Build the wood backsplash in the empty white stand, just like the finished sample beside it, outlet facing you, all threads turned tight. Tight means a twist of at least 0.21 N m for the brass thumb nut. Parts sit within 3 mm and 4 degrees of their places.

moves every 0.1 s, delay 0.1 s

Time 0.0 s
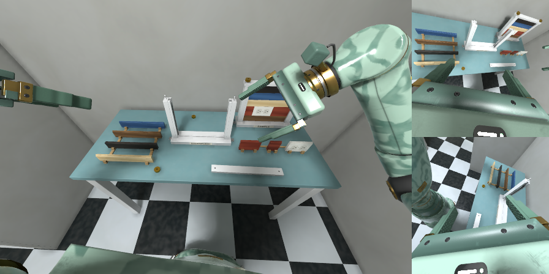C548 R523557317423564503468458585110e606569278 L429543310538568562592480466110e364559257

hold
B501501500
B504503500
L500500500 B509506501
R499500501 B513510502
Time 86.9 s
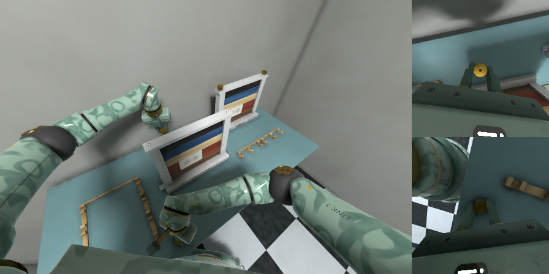C548 R472657265490597480410500544027e547586287 L446618368501599512596496526027e401562303

L503461477496469501500e493476503
L504462475497470501500e493477502
L504464471498470502500e493479500
L504465468498469503500e494478500
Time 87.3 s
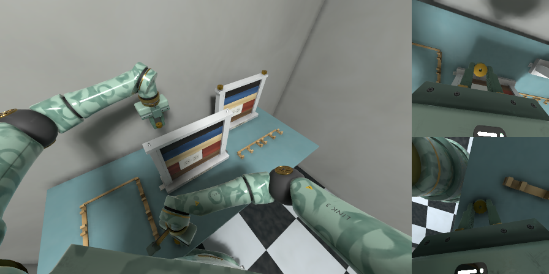C548 R472657265490597479410500544027e547586287 L447602358495600507575499567027e397552303

L505467464498469503500e494477499
L506468462499469503500e495474499
L506468461499469503500e495471498
L506469460499469504500e498472499
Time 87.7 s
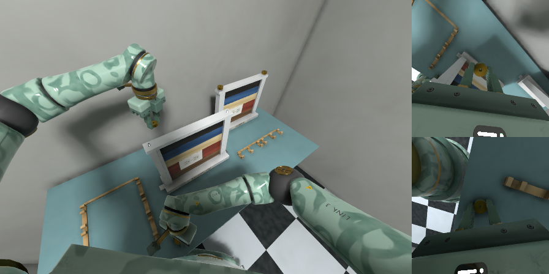C548 R472657265490597480410500544027e547586287 L449588342488599502536502593027e394542303

L506469461500469505500e499470498
L506471461501470505500e500475498
L506482462501471505500e502482499
L505497466501474504500e501495500
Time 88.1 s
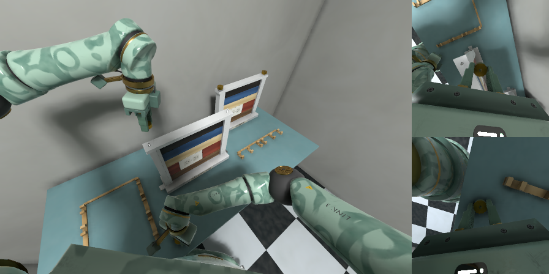C548 R472657265490597480410500544027e547586287 L451575325481598497491502600027e394531302

L503510479501484503500
L501518491500494501500
L501513497499498500500
L501504499
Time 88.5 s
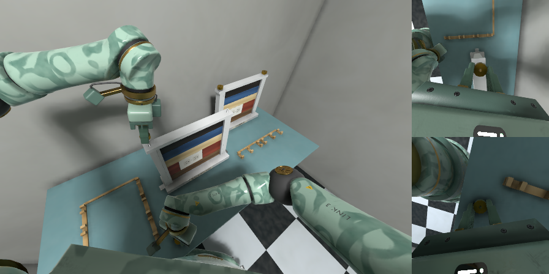C548 R472657265490597479410500544027e547586287 L452580318479597494471500596027e394535302

hold
hold
R500484500
R502469503500501500500e505487509
